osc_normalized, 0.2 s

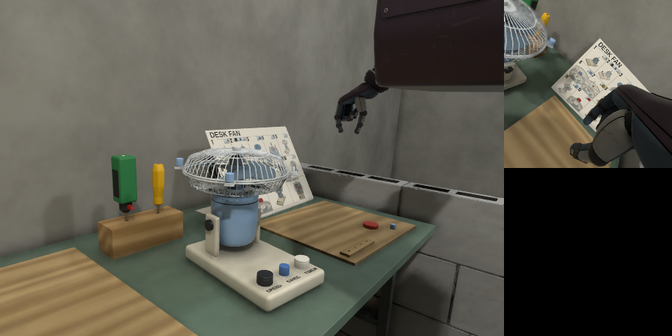R 453 -306 301, 0 0 -100, 93 36 0, 17, tips 12 19 105, 13 60 106, 6 37 62, -8 34 56, -18 33 50. Base. Camera -127 381 363, 81 -55 -20, -56 -83 4

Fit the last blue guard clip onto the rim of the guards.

[-0.023, -0.199, -0.229, -0.001, -0.003, -0.091, 0.59, 0.000, 0.000, 0.000, 0.000, 0.000, 0.000, 0.000, 0.000, 0.000, 0.000, 0.000, 0.000, 0.000, 0.000, 0.000, 0.000, 0.000, 0.000]
